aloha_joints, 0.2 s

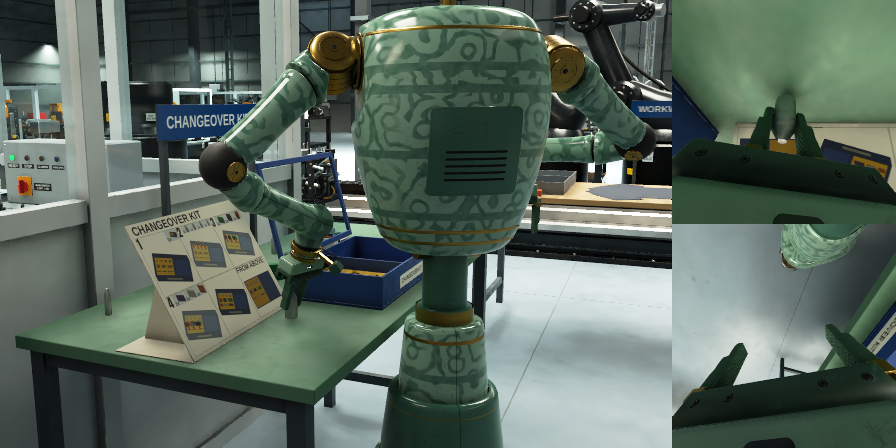R joints 21 57 -49 122 84 -106 86, 303 -277 169, 0 0 -100, 0 100 0, 110. L joints -32 49 -35 121 16 -81 124, 145 324 46, 24 23 -94, -67 74 1, 29. Torso joints 521. Base. Camera -1402 441 504, 97 -14 -17, -14 -99 -1
[-0.550, 0.850, -0.603, 2.106, 0.273, -1.422, 2.166, 0.27, 0.362, 0.989, -0.851, 2.121, 1.463, -1.844, 1.494, 1.00, 0.521, 0.000, 0.000, 0.000]

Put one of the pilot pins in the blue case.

[-0.555, 0.854, -0.599, 2.117, 0.277, -1.430, 2.169, 0.18, 0.361, 0.990, -0.851, 2.121, 1.463, -1.843, 1.493, 1.00, 0.521, 0.000, 0.000, -0.001]
